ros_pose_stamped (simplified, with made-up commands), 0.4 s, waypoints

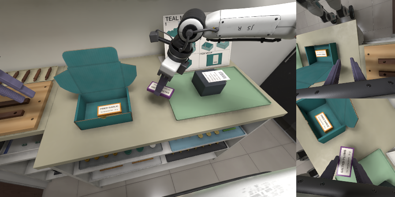R 504 -143 964, 17 19 -97, 76 -65 1, 50. L 515 332 1013, 0 -34 -94, -1 94 -34, 34. Base. Head -12 50. Camera 145 -16 1346, 63 -13 -77, -21 -98 0
right_pose: {position: {x: 0.5042, y: -0.1434, z: 0.9643}, orientation: {x: -0.899, y: -0.418, z: -0.118, w: 0.052}}
right_gripper: {position: 0.0505}
left_pose: {position: {x: 0.5154, y: 0.3323, z: 1.0134}, orientation: {x: -0.007, y: 0.985, z: -0.173, w: 0.001}}
left_gripper: {position: 0.0340}
base: {forward: 0.0000, left: 0.0000, turn_left: 0.000}
head: {pan: -0.207, tilt: 0.873}

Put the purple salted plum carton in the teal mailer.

right_pose: {position: {x: 0.5021, y: 0.0123, z: 0.9628}, orientation: {x: -0.780, y: -0.612, z: -0.102, w: 0.081}}
right_gripper: {position: 0.0494}
left_pose: {position: {x: 0.5156, y: 0.3322, z: 1.0133}, orientation: {x: -0.007, y: 0.985, z: -0.174, w: 0.001}}
head: {pan: -0.205, tilt: 0.872}
